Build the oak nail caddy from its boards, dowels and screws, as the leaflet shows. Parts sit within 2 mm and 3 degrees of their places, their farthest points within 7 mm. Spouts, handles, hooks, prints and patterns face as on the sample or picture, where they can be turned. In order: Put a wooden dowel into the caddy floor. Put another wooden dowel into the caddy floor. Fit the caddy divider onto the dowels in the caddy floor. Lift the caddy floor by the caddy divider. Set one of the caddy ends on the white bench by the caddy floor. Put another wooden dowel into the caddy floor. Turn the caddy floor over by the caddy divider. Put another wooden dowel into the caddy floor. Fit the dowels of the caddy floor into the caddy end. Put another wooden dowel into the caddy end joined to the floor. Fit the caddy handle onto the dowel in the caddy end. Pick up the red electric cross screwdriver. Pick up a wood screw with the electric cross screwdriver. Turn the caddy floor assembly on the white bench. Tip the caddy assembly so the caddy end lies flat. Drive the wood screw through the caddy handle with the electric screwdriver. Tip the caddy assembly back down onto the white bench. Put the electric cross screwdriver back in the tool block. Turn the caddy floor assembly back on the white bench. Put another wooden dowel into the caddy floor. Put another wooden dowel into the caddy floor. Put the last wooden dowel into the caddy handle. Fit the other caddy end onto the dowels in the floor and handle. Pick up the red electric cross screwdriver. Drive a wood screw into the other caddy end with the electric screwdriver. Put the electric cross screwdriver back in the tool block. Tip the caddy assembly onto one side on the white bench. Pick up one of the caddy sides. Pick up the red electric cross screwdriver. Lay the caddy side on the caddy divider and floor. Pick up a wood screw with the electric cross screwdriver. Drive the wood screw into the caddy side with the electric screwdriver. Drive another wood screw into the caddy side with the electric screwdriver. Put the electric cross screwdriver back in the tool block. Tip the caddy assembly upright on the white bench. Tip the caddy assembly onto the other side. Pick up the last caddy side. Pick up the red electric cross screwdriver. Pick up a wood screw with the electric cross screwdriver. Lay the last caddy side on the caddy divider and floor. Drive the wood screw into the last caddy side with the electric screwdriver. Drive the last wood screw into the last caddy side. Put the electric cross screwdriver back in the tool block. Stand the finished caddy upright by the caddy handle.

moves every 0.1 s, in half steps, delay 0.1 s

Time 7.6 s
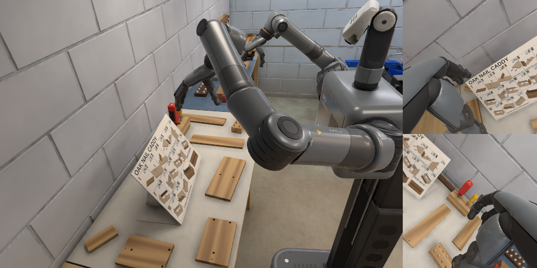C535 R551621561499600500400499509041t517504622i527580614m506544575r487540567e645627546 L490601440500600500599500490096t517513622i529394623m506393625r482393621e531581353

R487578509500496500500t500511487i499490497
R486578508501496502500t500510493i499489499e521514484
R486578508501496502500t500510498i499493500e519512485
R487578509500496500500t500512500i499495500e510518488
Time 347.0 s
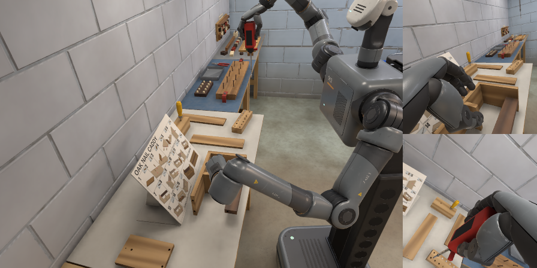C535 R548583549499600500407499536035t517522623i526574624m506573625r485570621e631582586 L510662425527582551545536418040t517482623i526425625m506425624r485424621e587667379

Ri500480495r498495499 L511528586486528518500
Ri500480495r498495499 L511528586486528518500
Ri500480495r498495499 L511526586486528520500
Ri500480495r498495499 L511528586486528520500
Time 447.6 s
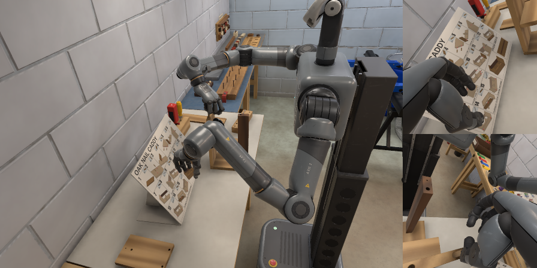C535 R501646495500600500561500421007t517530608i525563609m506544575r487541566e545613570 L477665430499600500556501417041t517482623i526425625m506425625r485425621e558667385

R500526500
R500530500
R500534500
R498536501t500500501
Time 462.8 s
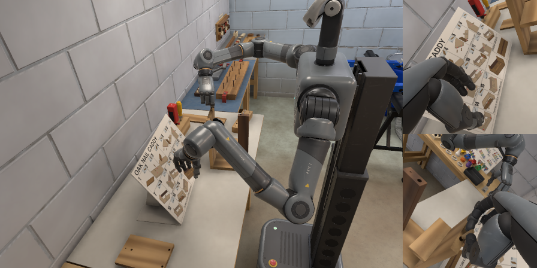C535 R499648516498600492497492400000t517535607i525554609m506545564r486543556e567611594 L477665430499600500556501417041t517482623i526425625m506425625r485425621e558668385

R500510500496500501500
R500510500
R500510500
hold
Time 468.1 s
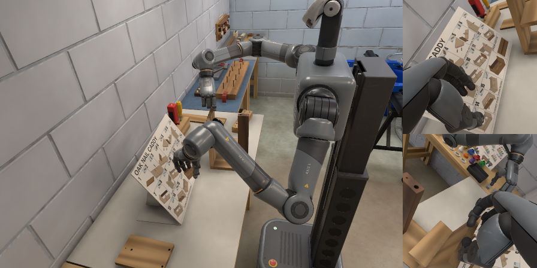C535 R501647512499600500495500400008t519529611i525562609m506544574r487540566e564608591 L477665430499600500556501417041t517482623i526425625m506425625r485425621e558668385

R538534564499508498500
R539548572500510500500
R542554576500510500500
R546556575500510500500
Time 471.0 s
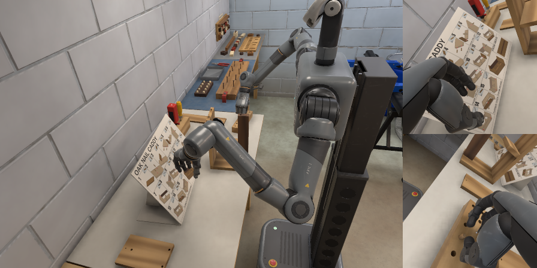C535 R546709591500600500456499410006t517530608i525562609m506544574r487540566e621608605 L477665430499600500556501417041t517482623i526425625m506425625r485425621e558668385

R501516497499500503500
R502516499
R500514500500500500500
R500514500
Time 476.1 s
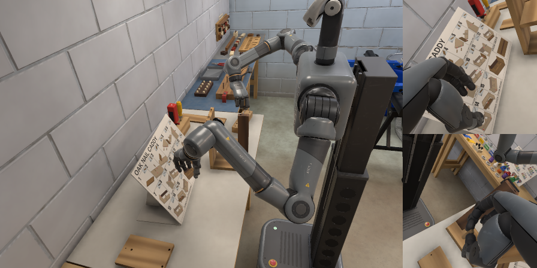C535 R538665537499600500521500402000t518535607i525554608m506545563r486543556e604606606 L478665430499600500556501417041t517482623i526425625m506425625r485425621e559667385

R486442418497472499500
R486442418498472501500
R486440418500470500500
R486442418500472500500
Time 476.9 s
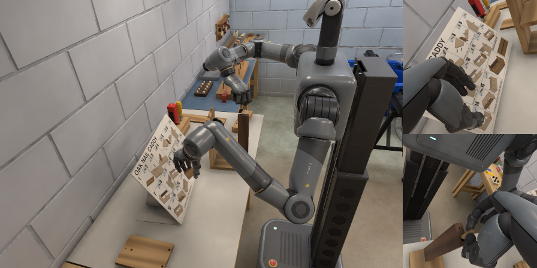C535 R532642502500600500559500420000t518535607i525554608m506545563r486543556e562610590 L477665429499600500556501417041t517482623i526425625m506425625r485425621e559667385

R498522487
R498526497
R500518500
R501510502
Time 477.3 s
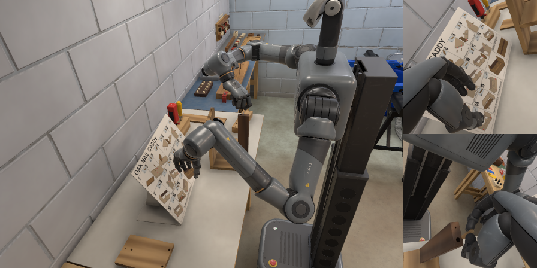C535 R531646500499600500561500421000t518535607i525554608m506545563r486543556e560612588 L477665430499600500556501417041t517482623i526425625m506425625r485425621e559667385

hold
R500502500
hold
R500500500
hold
R500500500499500498500
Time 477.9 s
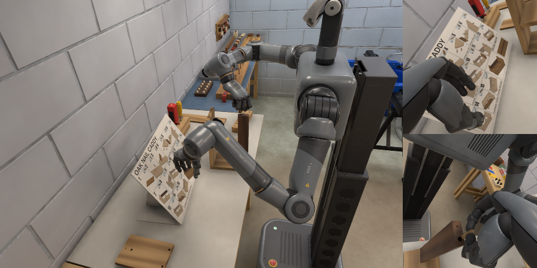C535 R531647500499600499561500421000t518535607i525554608m506545563r486543556e560613588 L477665430499600500556501417041t517482623i526425625m506425625r485425621e559667385

R498504501495500496500
R499506503492500496500
R499508503492500496500
R499508503495500496500
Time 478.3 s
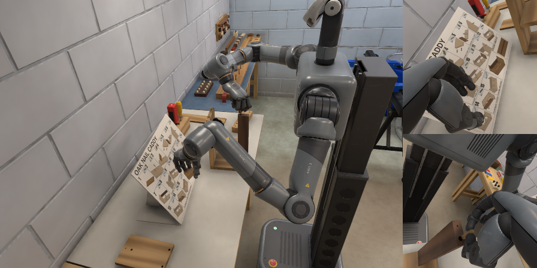C535 R531648501502600496561495421000t518535607i525554608m506545563r486543556e561614589 L477665430499600500556501417041t517482623i526425625m506425625r485425621e559667385

R500508500496500498500
R500510500
R500510500
R500508500
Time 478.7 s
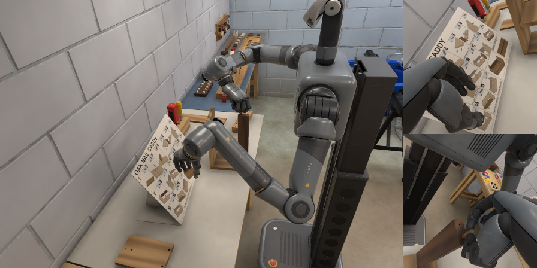C535 R531650501503600493561493421000t518535607i525554608m506545563r486543556e562616589 L477665430499600500556501417041t517482623i526425625m506425625r485425621e559667385

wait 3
Rt500502499i500498499
Rt500501500i500499500
Rt500499500i500501500
Rt500498500i500502500
Rt500497500i500503500
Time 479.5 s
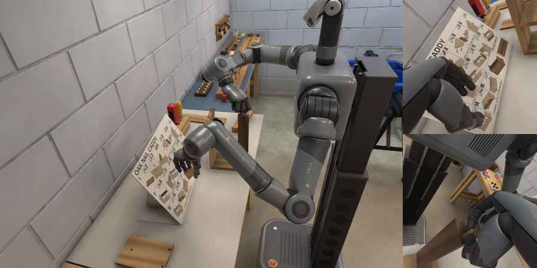C535 R531651501503600493561493421000t517534607i525555608m506545563r486543556e562617589 L478665430499600500556501417041t517482623i526425625m506425625r485425621e559667385

Rt500497500i500503500
Rt500496500i500506500m500499504r500499504
Rt500498500m500500506r500499505
Rt500499501m500501507r500499505
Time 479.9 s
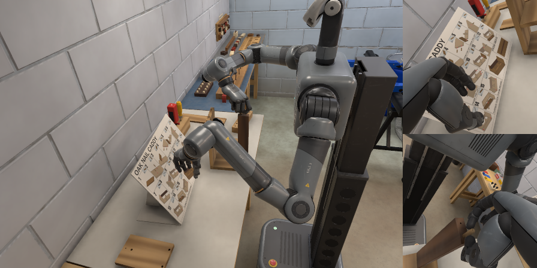C535 R531651501503600493561493421005t517530607i525561608m506544566r487542559e562617589 L477665430499600500556501417041t517482623i526425625m506425625r485425621e559667385

Ri500502501m500500506r500499505
Rm500500505r500499505
Ri500501500m500499504r500499504
R500494500
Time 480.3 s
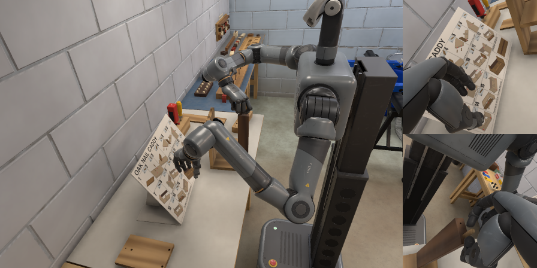C535 R531651501503600493561493421007t517530608i525562609m506544573r487540565e562617589 L477665430499600500556501417041t517482623i526425625m506425625r485425621e559667385

R500486500r500500501
R500476500m500500501r500500501
R503468498
R509468492503500501500
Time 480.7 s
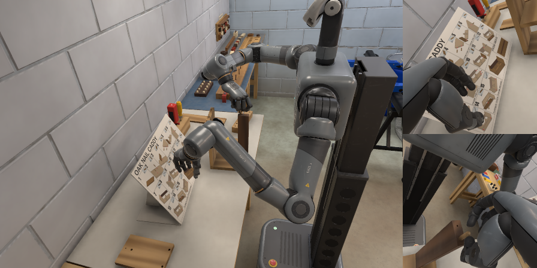C535 R531646500503600493561493421007t517530608i525563609m506544575r487540567e562615589 L477665430499600500556501417041t517482623i526425625m506425625r485425621e559667385

R518478483507498503500
R523492480508498504500
R521504481508500504500
R514514485505500504500
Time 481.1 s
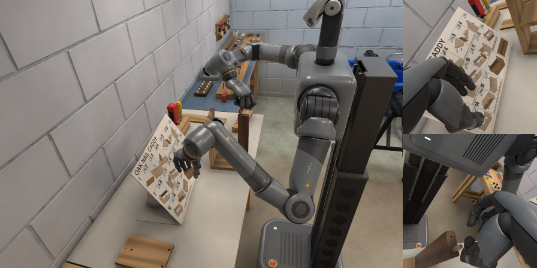C535 R535643497501600498562498421007t517530608i525563609m506544575r487540567e560612588 L477665430499600500556501417041t517482623i526425625m506425625r485425621e559667385

R507520493
R503526498500500500500
R501528502
R500526500
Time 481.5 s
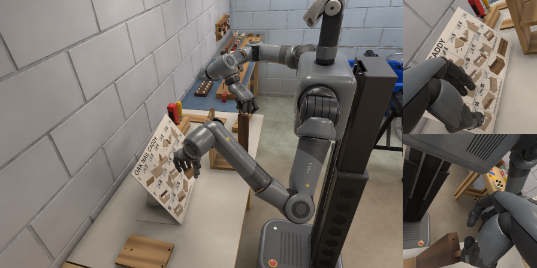C535 R536648496500600500562500421006t517530607i525563609m506544575r487540567e559613587 L477665430499600500556501417041t517482623i526425625m506425625r485425621e559667385

R500530500
R498534501
R499538503
R498538504t501498502
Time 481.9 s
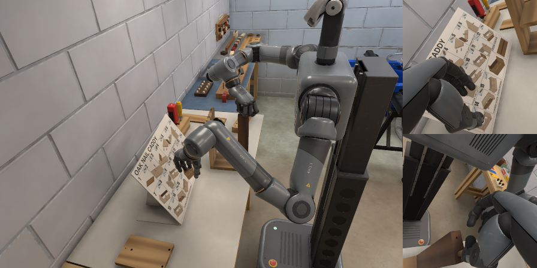C535 R536651496498600500562501421005t516531606i525563609m506544575r487540567e559614587 L478665430499600500556501417041t517482623i526425625m506425625r485425621e559667385

R496538505t502498503
R496538505
Rt503496504
R498520508t503497503
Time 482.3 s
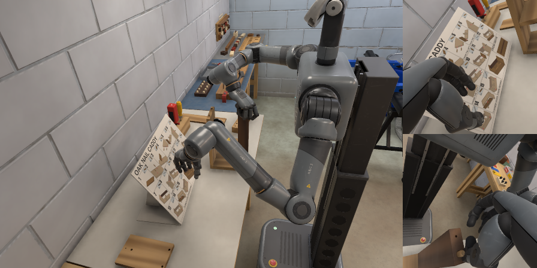C535 R536655495498600501562502422006t516531607i525563609m506544575r487540567e559615587 L478665429499600501556501417041t517482623i526425625m506425625r485425621e559667385

Rt502498502
hold
Rt501499500
hold
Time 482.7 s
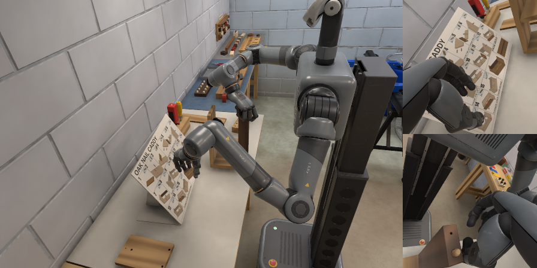C535 R536657496500600500562500421008t518528610i525563609m506544575r487540567e560617587 L478665430499600500556501417041t517482623i526425625m506425625r485425621e558667385

R498498501t501500499
R499494503t500500499
R501488504t500500499
R502482503t500500499
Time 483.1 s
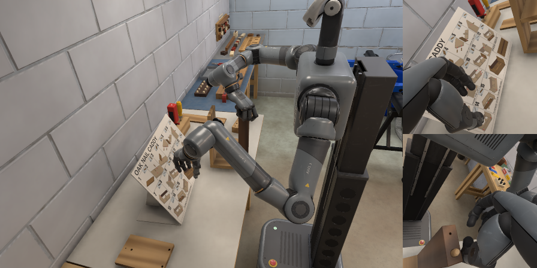C535 R536656496500600499562500421007t518529608i525563609m506544575r487540567e560617588 L477665430499600500556501417041t517482623i526425625m506425625r485425621e559667385

R501476502t500500499
R500472500
R500474500
R501482502t499500500
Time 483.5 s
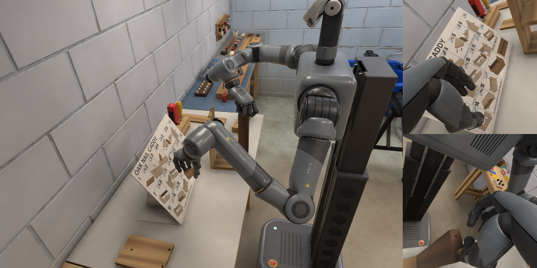C535 R536651496500600500562500421007t518530607i525563609m506544575r487540567e560615588 L477665430499600500556501417041t517482623i526425625m506425625r485425621e559667385

R500488500
hold
hold
R500500500
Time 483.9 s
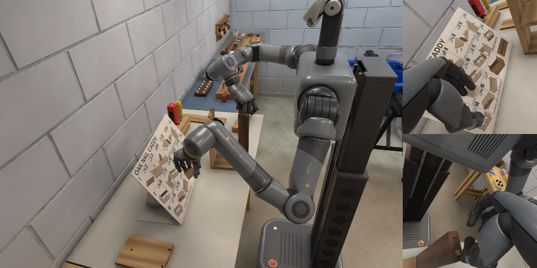C535 R536649496500600500562500421007t517530607i525563609m506544575r487540567e560614588 L477665430499600500556501417041t517482623i526425625m506425625r485425621e559667385

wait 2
R503498501500498500500
R503498501
R503506501
R503514501
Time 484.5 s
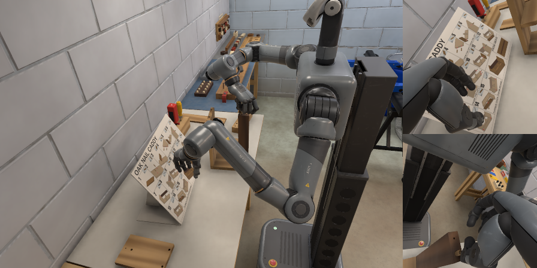C535 R536648496500600499562500422007t517530607i525563609m506544575r487540567e560614588 L477665430499600500556501417041t517482623i526425625m506425625r485425621e559667385

R500522500
R500524500
R500524500500498500500
R500528500
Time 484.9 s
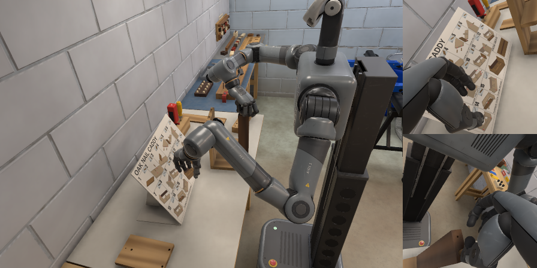C535 R536652496500600499562500422007t517530607i525563609m506544575r487540567e560615588 L478665430499600500556501417041t517482623i526425625m506425625r485425621e559667385

R500534500t501500502
R500538500
Rt501499503
Rt502498504
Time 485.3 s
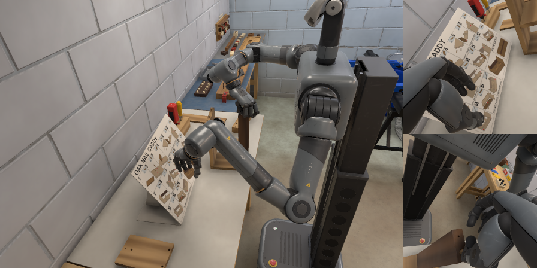C535 R537653496497600501563502422005t516531605i525563609m506544575r487540567e559615587 L478665430499600500556501417041t517482623i526425625m506425625r485425621e559667385

R497532507t503498505
hold
Rt504498503
Rt504497502
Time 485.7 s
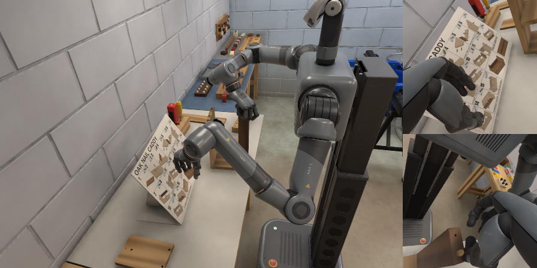C535 R536655495498600501563502423005t515531608i525563609m506544575r487540567e559616587 L478665429499600500556501417041t517482623i526425625m506425625r485425621e559667385

Rt505497501
R499512506
R501508504498502497500t505498501
R501496504499500498500
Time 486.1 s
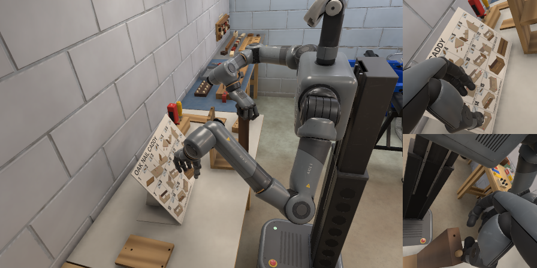C535 R536655495498600501563502423007t517529609i525563609m506544575r487540567e559616587 L478665429499600500556501417041t517482623i526425625m506425625r485425621e559667385

R501482502
R502470499497500499500
R502466499t501500499
R502470499500500500500t498501498
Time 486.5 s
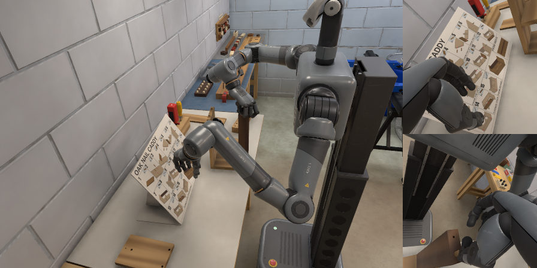C535 R536650495498600501564502423008t521528610i525563609m506544575r487540567e559613587 L477665430499600500556501417041t517482623i526425625m506425625r485425621e558667385

R500480500t497501498
R499488498t497501499
hold
R500500500
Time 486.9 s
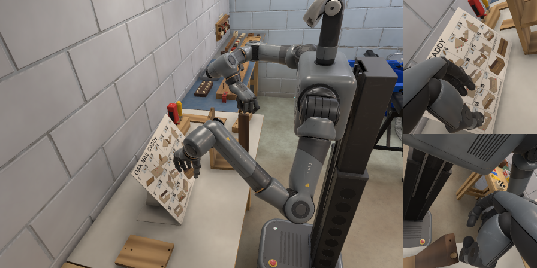C535 R537646495498600501564502423007t518530608i525563609m506544575r487540567e558612586 L477665430499600500556501417041t517482623i526425625m506425625r485425621e558667385

L502500499
hold
L500500500
hold
R501496502 L498492501
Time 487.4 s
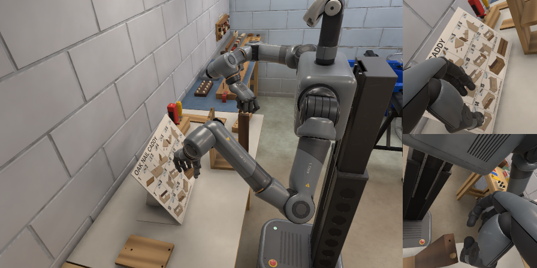C535 R537646495498600501564502423007t517530608i525563609m506544575r487540567e558612586 L478665430499600500556501417041t517482623i526425625m506425625r485425621e559667385

R501492502 L500480500
R500486500 L500464500
R500484500 L501450502e473474482
R500488500e500488500 L500436500e468460471
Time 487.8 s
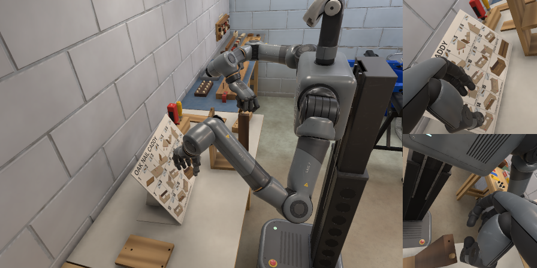C535 R537644495498600501564502423007t517530608i525563609m506544575r487540567e558611586 L477659430499600500556501417041t517482623i526425625m506425625r485425621e555664383

R500492500 L499430498e468450466
L500434500e472446466
L501444502e480450467
L500462500e488462475
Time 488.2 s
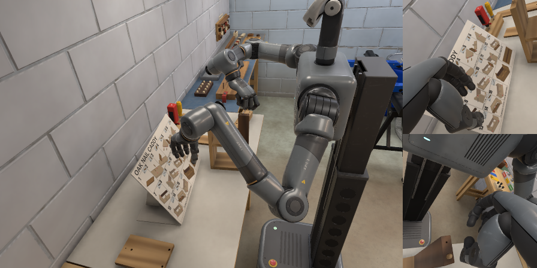C535 R536643495498600501564502423007t517530608i525563609m506544575r487540567e558609586 L477645430499600500556500417041t517482623i526425625m506425625r485425621e549653376

L500478500e494476485
L500490500e497488492
hold
hold
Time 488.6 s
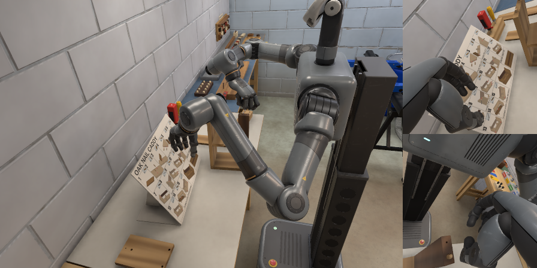C535 R537643495498600501564502423007t517530608i525563609m506544575r487540567e558610586 L477641430499600500556501417041t517482623i526425625m506425625r485425621e548650374

hold
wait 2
L501502502
hold
hold
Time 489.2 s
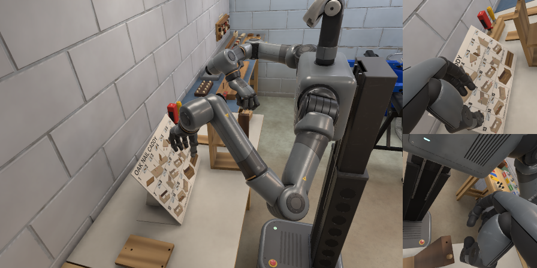C535 R537643495498600501564502423007t517530608i525563609m506544575r487540567e558610586 L477641430499600500556501417041t517482623i526425625m506425625r485425621e548650374

hold
B499500504
B496500512
B492500524
R502498496 L504498495 B489500535
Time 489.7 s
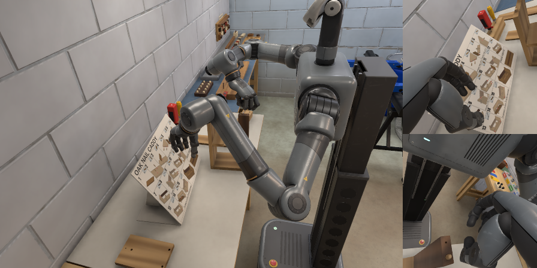C535 R537643495498600501565502424007t517530608i525563609m506544575r487540567e557610585 L478641428500600500557500418041t517482623i526425625m506425625r485425621e550650373

B486499545
B482499554
L503500496 B479499562
B478499567
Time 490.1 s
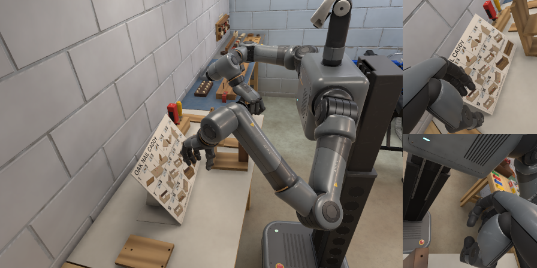C535 R541643480498600501576502435007t517530608i525563609m506544575r487540567e546610572 L495641405499600500569501428041t517482623i526425625m506425625r485425621e578650361

B476498572
R502500499 B475498575
B475498575
B475498574
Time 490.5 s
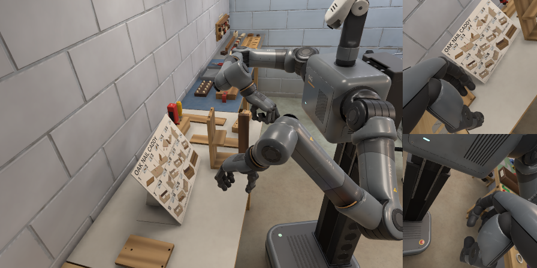C535 R553643462498600500589502454007t517530608i525563609m506544575r487540567e536610551 L524641378499600500584501446041t517482623i526425625m506425625r485425621e616650354

B475498573
B477498570
B479499564
B481499557
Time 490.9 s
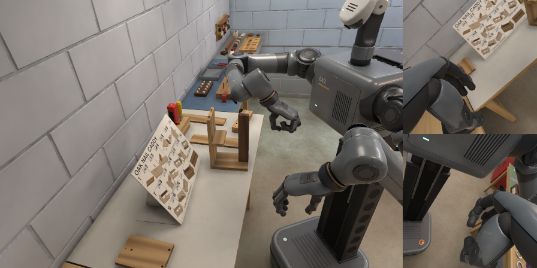C535 R568643447498600500597502475007t517530608i525563609m506544575r487540567e532610531 L559641359499600500594501465041t517482623i526425625m506425625r485425621e652650355

R498500502 B484499549
B487499541
L496500501 B490499530
B494499519
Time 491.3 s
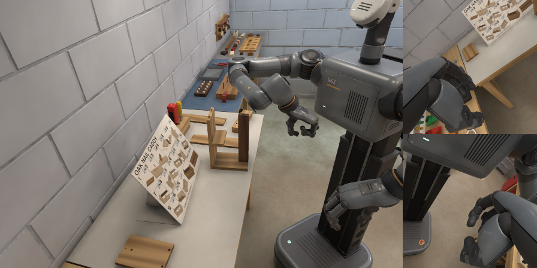C535 R579642439498600499599502488007t517530608i525563609m506544575r487540567e531610519 L582641351499600500598501479041t517482623i526425625m506425625r485425621e673650360

R496500501 L496500501 B499499508
L493500503 B506500505
R494502501 B516500509
B528500516
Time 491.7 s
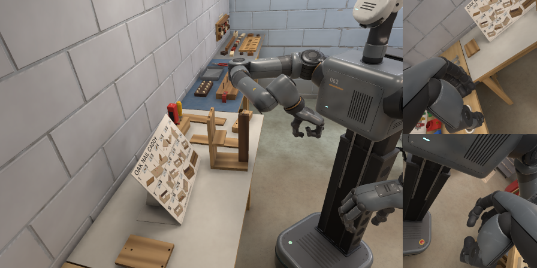C535 R580642438498600499600502491007t517530608i525563609m506544575r487540567e531610518 L585641350499600500598501481041t517482623i526425625m506425625r485425621e674650360

B538500524
L496506491 B547501530
B554502533
B559502534
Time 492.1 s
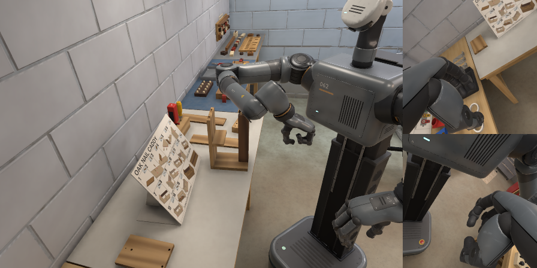C535 R566643425498600499600502497007t517530608i525563609m506544575r487540567e509610498 L576641337499600500599501487041t517482623i526425625m506425625r485425621e664650351

B563502534
R500500500 B564503534
B562503534
B559503530
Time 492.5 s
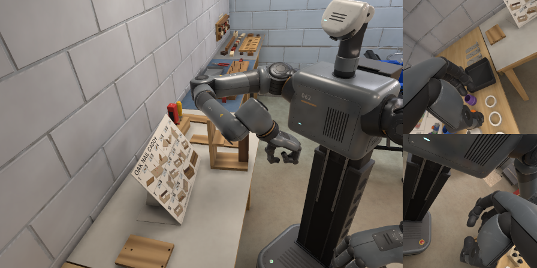C535 R550643405498600499600502506007t517530608i525563609m506544575r487540567e490610476 L568641318499600500600501496041t517482623i526425625m506425625r485425621e656650342

B554502526
B547502522
L502496505500500500500 B537502518
L502496505 B527501513
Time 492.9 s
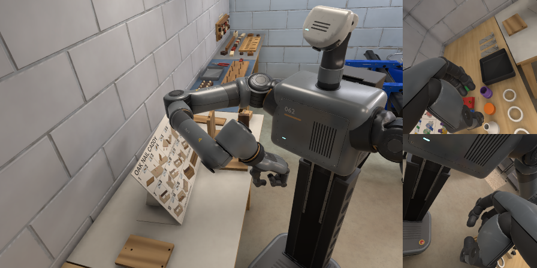C535 R537643383498600499599502514007t517530608i525563609m506544575r487540567e471610450 L562641299499600500600501505041t517482623i526425625m506425625r485425621e647650330

B516501506
B506501500
B500501494
B499501487
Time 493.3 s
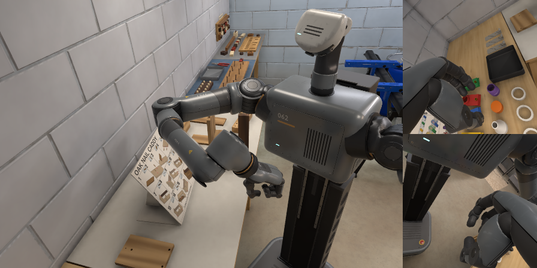C535 R532643376498600499599502517007t517530608i525563609m506544575r487540567e464610441 L559641292500600500600500507041t517482623i526425625m506425625r485425621e644650326

B500501480
R496500500 L494502499 B500501472
B500501465
B500501458
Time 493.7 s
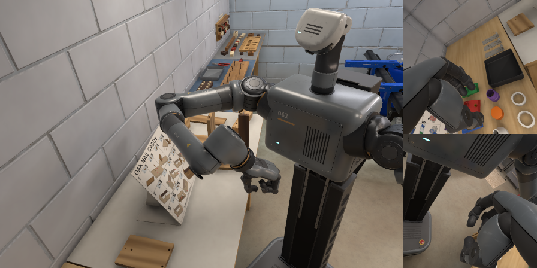C535 R529643381498600499599502510007t517530608i525563609m506544575r487540567e466610452 L550641295499600500600501500041t517482623i526425625m506425625r485425621e635650322

B500501453
B500501446
R499500502 B500501441
L498500501 B500501436
